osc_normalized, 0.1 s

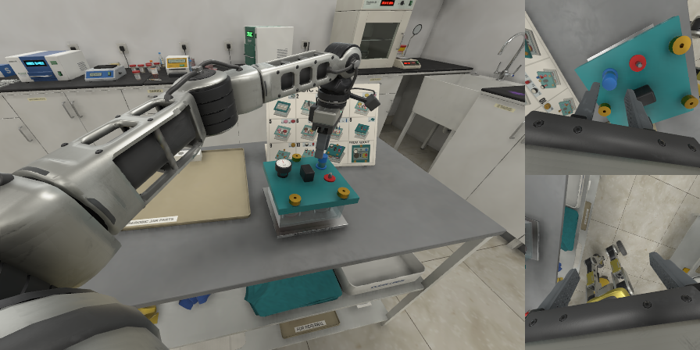R 330 -251 360, 0 0 -100, -29 -96 0, 110. L 593 136 177, 0 0 -100, -100 -3 0, 40. Base. Camera 115 42 454, 68 39 -62, 50 -86 0

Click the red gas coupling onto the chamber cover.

[0.000, 0.000, 0.000, 0.000, 0.000, 0.000, -1.00, -0.105, 0.101, 0.013, 0.000, 0.000, 0.000, 0.27, 0.000, 0.000, 0.000]
